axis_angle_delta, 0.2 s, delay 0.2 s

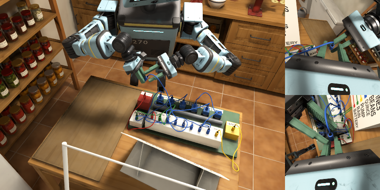R 514 0 263, 16 47 -87, 95 -32 0, 13. L 518 26 290, 36 -85 -39, -79 -50 36, 34. Base. Camera 1320 56 1023, -68 -5 -73, -8 100 1

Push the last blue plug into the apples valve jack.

right position: -0.1 0.1 0.1; rotation: 0.72 -0.15 0.68 0.1; gripper: 0.0
left position: 0.0 -0.1 -0.1; rotation: 0.42 0.17 0.89 0.1; gripper: 0.0
base: 0.0 0.0 0.0
